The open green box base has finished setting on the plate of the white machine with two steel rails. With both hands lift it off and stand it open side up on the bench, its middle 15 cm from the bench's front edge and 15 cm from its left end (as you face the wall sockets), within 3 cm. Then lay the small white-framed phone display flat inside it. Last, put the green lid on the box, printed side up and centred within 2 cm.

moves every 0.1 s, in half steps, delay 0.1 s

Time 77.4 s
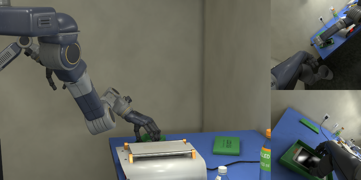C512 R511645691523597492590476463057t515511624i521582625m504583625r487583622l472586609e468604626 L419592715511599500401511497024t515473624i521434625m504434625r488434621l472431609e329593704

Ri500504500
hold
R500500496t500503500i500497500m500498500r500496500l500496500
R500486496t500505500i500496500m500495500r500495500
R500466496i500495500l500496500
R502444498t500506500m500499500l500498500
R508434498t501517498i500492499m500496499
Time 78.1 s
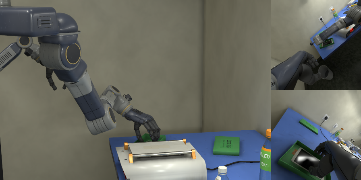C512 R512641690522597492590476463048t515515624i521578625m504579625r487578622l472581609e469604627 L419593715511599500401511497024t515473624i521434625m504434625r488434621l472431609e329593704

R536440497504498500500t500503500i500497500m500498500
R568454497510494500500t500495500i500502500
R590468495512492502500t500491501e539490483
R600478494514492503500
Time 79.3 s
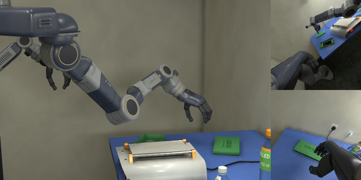C512 R567621689517596520595488472046t515516624i521577625m504577625r487578622l472580609e490592622 L419592715511599500401511497024t515473624i521434625m504434625r488434621l472431609e329593705

R588484495514492501500
R576486495512494500500
R560488496510496500500
R544490498506496500500
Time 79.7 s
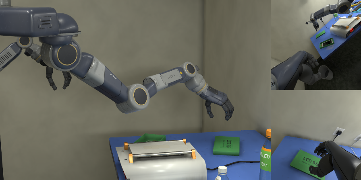C512 R586618688515594530597492477046t515516624i521577625m504577625r487578622l472580609e497582624 L419592715511599500401511497024t515473624i521434625m504434625r488434621l472431609e329593704

R522496499504498500500
hold
hold
hold
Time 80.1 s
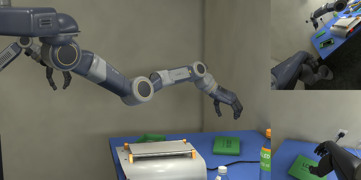C512 R591617688514594532597493478046t515516624i521577625m504577625r487578622l472580609e499580624 L419592715511599500401511497024t515473624i521434625m504434625r488434621l472431609e329593704

R498498498
Rt504492500i500508500m500509500r500508500l502500501
Rt505484501i500510500m500514501r500514500l502510498
Rt505482500i500514499m501514501r500514500l501512497
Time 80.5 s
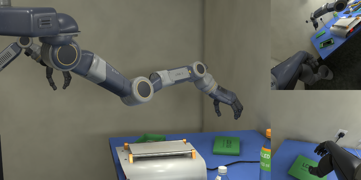C512 R591617688514594532597493478061t519509625i521584625m504585626r487586622l474583610e499580624 L419592715511599500401511497024t515473624i521434625m504434625r488434621l472431609e329593705

Rt503484500i500514499m501514500r500514499l499512497
Rt501485498i501514498m500514499r500514498l498511496
Rt499486496i501510498m500514498r499514497l497511495
Rt499489496i500508498m500514497r499511498l497511495
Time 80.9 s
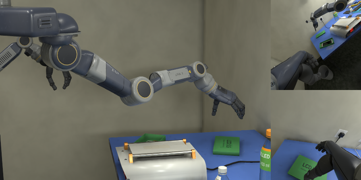C512 R591617688514594532597493477096t521488623i522601623m504604625r487604620l472599604e499580624 L419592715511599500401511497024t515473624i521434625m504434625r488434621l472431609e329593705

Ri500505499m500512498r499508498l498508496
Ri500503500m500508499r500506499l499506496
Ri500503500m500506500r500505499l499504497
Ri500503500m500505500r500504499
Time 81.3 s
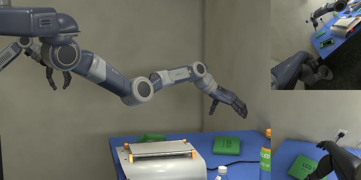C512 R591617688514594532597493477096t520481620i522607623m504617623r486614618l470607601e499580624 L419592715511599500401511497024t515473624i521434625m504434625r488434621l472431609e329593705

Ri500504499r500504499
Ri500505498
Ri500506498 L498500498
R498508498e504504498 L498508498e502506502
R498524498i501504498e504520498 L498524498e502522504
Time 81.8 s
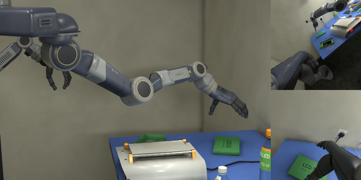C512 R591617688514594532597493478096t520481620i522615620m504620623r486618617l470609600e499580624 L419593715511599500401511497024t515473624i521434625m504434625r488434621l472431609e329594704

R498538498e502536500 L498540500e502538502
R498546500e500542502 L500550500e502546498
R498552500e498542502 L500554500e502550494
R498548500e500540504 L498546498500500500500e502546496
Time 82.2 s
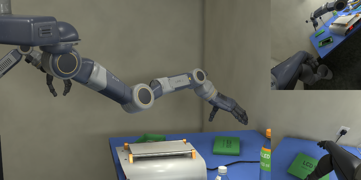C512 R591627688514594532597493477096t520481620i523618619m504620623r486618617l470609599e499590624 L419603715511599500401511497024t515473624i521434625m504434625r488434621l472431609e329604703

R498540498e500540502 L498540498e502540502
R498530498e502538502 L498532498e502534510
R498518498e502528502 L498518498e502522512
Rl500501499
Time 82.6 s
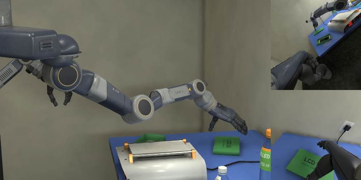C512 R591636688514594532597493477096t520481620i523618619m504620623r486618617l470609599e499598624 L419611715511599500401511497024t515473624i521434625m504434625r488434621l472431609e329612705

R498496498
hold
hold
R498502498
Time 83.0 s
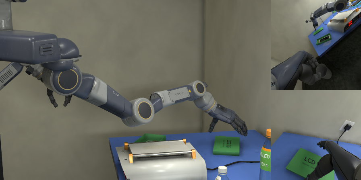C512 R591636688514594532597493477096t520481620i523618619m504620623r486618617l470607600e499598624 L419611715511599500401511497024t515473624i521434625m504434625r488434621l472431609e329612705

R498516500
R498532498
R496544498
R496546498500500498500
